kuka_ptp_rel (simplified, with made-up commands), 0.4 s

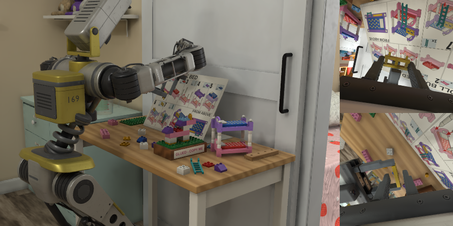R joints 104 13 -95 64 -54 94 2, 470 -8 203, -30 24 -92, 71 -59 -39, 30. L joints 93 42 -99 131 -158 49 -101, 458 0 191, 70 -59 -39, 64 77 -1, 55. Torso joints 305. Base. Camera -848 -1238 498, 72 66 -21, 68 -74 1

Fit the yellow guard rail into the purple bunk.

R: PTP_REL {A1 -0.23, A2 0.07, A3 0.12, A4 -0.01, A5 0.24, A6 -0.05, A7 -0.06}
R: GRIP(0.0)
L: GRIP(45.1)
